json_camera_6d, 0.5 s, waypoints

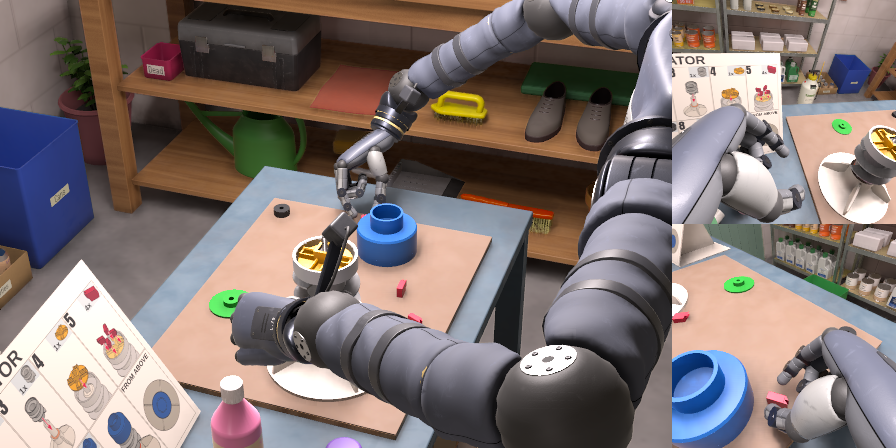R 47 -24 1868, 12 99 -7, -99 11 -10, 12, tips 15 28 124, 16 66 125, 6 44 74, -10 40 66, -22 39 60. L -53 113 1261, 24 22 95, 95 14 -27, 19, tips 15 -23 124, 15 -71 126, 7 -44 74, -10 -40 66, -21 -39 60. Base. Camera 1040, -4 -84 -54
{"right": {"position": [0.047, -0.024, 1.868], "rotation": [0.093, -0.081, -0.992, -0.989, 0.111, -0.102], "gripper": 0.012, "thumb": [0.015, 0.028, 0.124], "index": [0.016, 0.066, 0.125], "middle": [0.006, 0.044, 0.074], "ring": [-0.010, 0.040, 0.066], "little": [-0.022, 0.039, 0.060]}, "left": {"position": [-0.053, 0.113, 1.261], "rotation": [0.190, -0.966, 0.176, 0.952, 0.137, -0.273], "gripper": 0.019, "thumb": [0.015, -0.023, 0.124], "index": [0.015, -0.071, 0.126], "middle": [0.007, -0.044, 0.074], "ring": [-0.010, -0.040, 0.066], "little": [-0.021, -0.039, 0.060]}, "base": [0.000, 0.000, 0.000]}

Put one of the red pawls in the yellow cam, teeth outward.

{"right": {"position": [0.047, -0.013, 1.872], "rotation": [0.093, -0.080, -0.992, -0.989, 0.110, -0.102], "gripper": 0.012, "thumb": [0.015, 0.028, 0.124], "index": [0.015, 0.066, 0.125], "middle": [0.006, 0.043, 0.074], "ring": [-0.010, 0.040, 0.066], "little": [-0.021, 0.039, 0.060]}, "left": {"position": [-0.053, 0.113, 1.261], "rotation": [0.190, -0.966, 0.176, 0.952, 0.137, -0.273], "gripper": 0.019, "thumb": [0.015, -0.023, 0.124], "index": [0.015, -0.071, 0.126], "middle": [0.007, -0.043, 0.073], "ring": [-0.010, -0.040, 0.066], "little": [-0.021, -0.039, 0.059]}, "base": [0.000, 0.000, 0.000]}
